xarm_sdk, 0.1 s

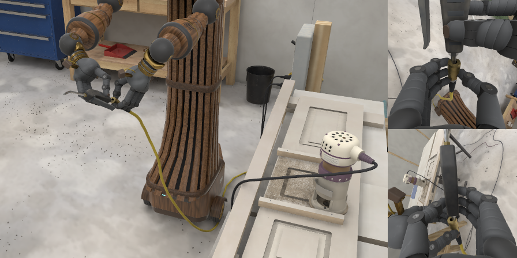R 778 6 1024, 47 73 -49, 31 -66 -68, 17, tips 0 -19 144, 23 17 146, 0 16 146, -23 16 146. L 716 29 982, 18 -59 -78, -53 -73 43, 13, tips 0 18 144, 23 -12 146, 0 -13 146, -23 -10 146. Camera 1917 706 1611, -84 -29 -47, -34 94 3
right.set_servo_cartesian([778.0, 5.8, 1024.1, -125.7, -32.6, -11.8])
right.set_gripper_position(117)
right.move_thumb(0.0, -18.7, 144.4)
right.move_index(23.0, 16.5, 146.3)
right.move_middle(0.0, 16.3, 146.2)
right.move_ring(-23.0, 16.2, 146.2)
left.set_servo_cartesian([716.2, 29.3, 982.4, 151.1, -26.4, -21.9])
left.set_gripper_position(90)
left.move_thumb(0.0, 18.0, 143.6)
left.move_index(23.0, -12.4, 145.5)
left.move_middle(0.0, -13.0, 145.6)
left.move_ring(-23.0, -10.0, 146.1)

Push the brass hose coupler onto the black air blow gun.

right.set_servo_cartesian([777.7, 5.7, 1024.8, -125.6, -32.7, -11.9])
right.set_gripper_position(19)
right.move_thumb(0.0, 15.6, 123.9)
right.move_index(23.0, -3.5, 138.3)
right.move_middle(0.0, -3.2, 137.9)
right.move_ring(-23.0, -3.5, 138.2)
left.set_servo_cartesian([716.0, 29.5, 983.3, 151.0, -26.3, -21.8])
left.set_gripper_position(0)
left.move_thumb(0.0, -14.3, 125.0)
left.move_index(23.0, 1.8, 139.4)
left.move_middle(0.0, 3.6, 138.5)
left.move_ring(-23.0, 8.0, 137.4)
